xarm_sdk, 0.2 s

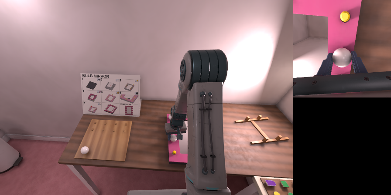R 455 -21 55, -1 0 -100, -7 100 0, 41. Base. Camera 8 148 781, 75 -2 -67, -2 -100 0
arm.set_servo_cartesian([455.3, -21.5, 55.4, -179.8, -0.3, -175.9])
arm.set_gripper_position(315)
base.move(0.0, 0.0, 0.0)

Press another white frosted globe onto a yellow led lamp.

arm.set_servo_cartesian([456.4, -21.5, 57.3, -179.8, -0.2, -175.7])
arm.set_gripper_position(239)
base.move(0.1, 0.0, 0.0)
